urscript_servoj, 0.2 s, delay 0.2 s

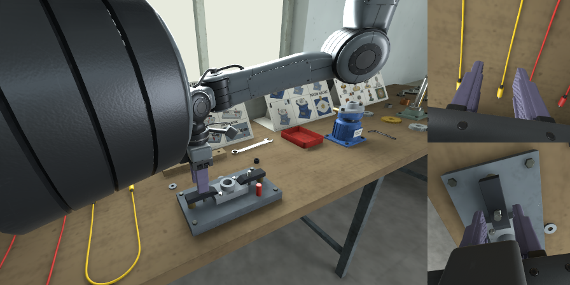R joints 4 5 -62 87 -45 -81 20, 194 71 89, 0 1 -100, 100 -5 0, 36. L joints -27 -7 13 118 19 -91 -34, 251 330 155, 0 0 -100, 0 100 0, 40. Torso joints 683. Base. Camera -206 190 414, 82 -34 -46, -42 -91 -7
servoj([0.0716, 0.0850, -1.0773, 1.5117, -0.7938, -1.4174, 0.3487]) # right
rq_move(158) # right
servoj([-0.4736, -0.1190, 0.2327, 2.0667, 0.3371, -1.5828, -0.5996]) # left
rq_move(148) # left
set_torso([0.683])
set_base([0.000, 0.000, 0.0000])

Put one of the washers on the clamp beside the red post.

servoj([-0.0144, 0.1315, -0.9292, 1.5963, -0.6145, -1.4571, 0.5544]) # right
rq_move(126) # right
servoj([-0.4744, -0.1186, 0.2317, 2.0670, 0.3373, -1.5824, -0.5987]) # left
